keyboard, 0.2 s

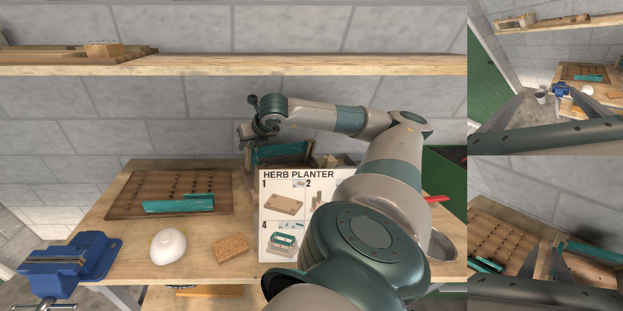R 51 373 598, -21 79 58, 94 0 33, 34. L -427 92 -149, -35 55 76, 92 2 40, 128. Base. Head -49 35. Camera 1488, 0 57 82, 100 0 0

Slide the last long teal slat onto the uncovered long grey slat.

R> a35 r4 s17 q8
